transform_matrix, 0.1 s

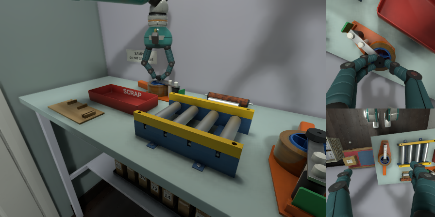R 408 -33 268, 0 0 -100, 0 100 0, 126, tips 0 -75 146, 12 74 147, -12 74 147. L 579 393 70, 0 0 -100, -50 87 0, 16, tips 0 17 144, 12 -16 145, -12 -17 146. Base. Camera 165 56 191, 72 55 -42, 61 -79 0
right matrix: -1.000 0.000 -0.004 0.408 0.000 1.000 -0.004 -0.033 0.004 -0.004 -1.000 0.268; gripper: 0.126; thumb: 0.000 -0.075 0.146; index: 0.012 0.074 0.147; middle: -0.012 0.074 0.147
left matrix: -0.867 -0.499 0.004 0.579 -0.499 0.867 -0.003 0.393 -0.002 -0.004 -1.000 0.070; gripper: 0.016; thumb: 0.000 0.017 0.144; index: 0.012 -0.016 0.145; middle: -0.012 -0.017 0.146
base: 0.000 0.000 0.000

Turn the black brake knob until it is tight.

left matrix: -1.000 -0.008 0.002 0.579 -0.008 1.000 -0.004 0.393 -0.002 -0.004 -1.000 0.067; gripper: 0.001; thumb: 0.000 0.002 0.138; index: 0.012 -0.006 0.142; middle: -0.012 -0.006 0.143
